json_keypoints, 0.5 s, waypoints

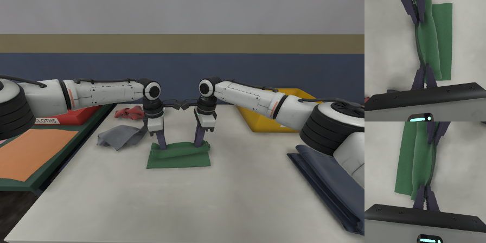R 589 -67 28, 1 10 -100, 99 13 2, 8. L 570 82 29, 3 -9 -100, -99 -13 -2, 7. Base. Head 0 36. Camera 157 0 451, 81 0 -58, 0 -100 0
{"right": {"points": [587.3, -78.6, 147.7, 574.6, -68.6, 28.0, 602.5, -65.0, 28.6]}, "left": {"points": [566.6, 92.8, 148.7, 557.1, 80.0, 29.0, 583.7, 83.5, 29.5]}, "base": [0.0, 0.0, 0.000], "head": [0.001, 0.621]}

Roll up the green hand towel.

{"right": {"points": [555.2, -83.4, 154.9, 569.1, -71.0, 35.6, 595.5, -67.6, 42.1]}, "left": {"points": [533.8, 89.0, 154.5, 552.0, 80.8, 35.5, 575.1, 83.8, 41.3]}, "base": [0.2, 0.0, 0.000], "head": [0.000, 0.621]}
